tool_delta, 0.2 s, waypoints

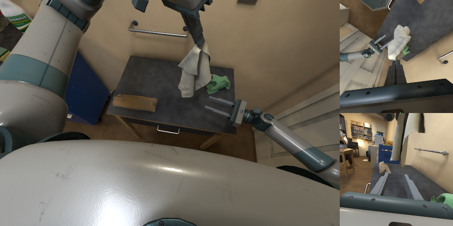R 203 572 315, -89 12 45, 45 -1 89, 52. L 92 266 373, 47 87 14, -57 17 81, 2. Base. Camera 1471, 0 91 41, 100 0 0

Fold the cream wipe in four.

R503495502486501501499 L492505499490496482498 B500500500
